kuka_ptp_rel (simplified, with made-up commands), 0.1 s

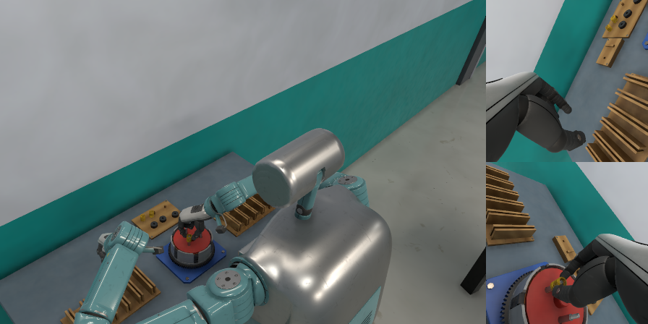R joints 72 13 -75 120 33 -93 63, 416 55 127, 6 3 -100, 86 50 6, 4, tips 15 34 124, 16 62 126, 6 44 69. L joints 84 82 -66 138 61 -78 37, 429 333 203, 7 26 -96, -97 25 -1, 21, tips 15 -22 125, 15 -72 126, 6 -43 74. Torso joints 280. Base. Camera -261 653 1142, 50 -61 -62, -72 -69 9

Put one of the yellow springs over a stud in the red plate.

R: PTP_REL {A1 -0.54, A2 0.11, A3 -0.54, A4 -0.23, A5 -0.75, A6 0.56, A7 0.05}
R: GRIP(0.0)
